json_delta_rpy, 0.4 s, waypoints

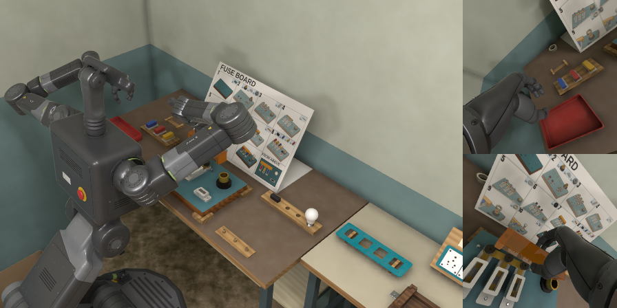R 442 -31 155, 0 0 -100, 100 -4 0, 34, tips 15 22 124, 24 71 125, 6 71 125, -10 42 56, -22 42 51. L 360 407 173, 0 -1 -100, -100 0 0, 31, tips 15 -24 124, 24 -70 126, 7 -70 125, -10 -41 66, -21 -39 59. Base. Camera -507 -1193 1272, 53 58 -62, 74 -67 1

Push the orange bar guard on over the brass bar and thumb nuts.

{"right": {"position": {"x": -11.4, "y": 46.5, "z": -44.0}, "rotation": {"roll": 0.0, "pitch": 0.0, "yaw": 2.6}, "grip": 0.21, "thumb": {"thumb_x": 1.0, "thumb_y": 26.0, "thumb_z": -7.0}, "index": {"index_x": -1.2, "index_y": -12.3, "index_z": -2.9}, "middle": {"middle_x": -0.4, "middle_y": -13.2, "middle_z": -4.2}, "ring": {"ring_x": -0.1, "ring_y": 0.2, "ring_z": -0.2}, "little": {"little_x": 0.3, "little_y": 0.0, "little_z": 0.0}}, "left": {"position": {"x": 0.0, "y": -0.2, "z": -0.2}, "thumb": {"thumb_x": -0.4, "thumb_y": 0.7, "thumb_z": 0.5}, "index": {"index_x": 0.0, "index_y": -0.1, "index_z": 0.3}, "middle": {"middle_x": 0.0, "middle_y": 0.6, "middle_z": 0.0}, "ring": {"ring_x": 0.0, "ring_y": 0.0, "ring_z": 0.1}, "little": {"little_x": 0.2, "little_y": 0.0, "little_z": 0.1}}, "base": {"forward": -0.1, "left": 0.0, "turn_left": 0.0}}
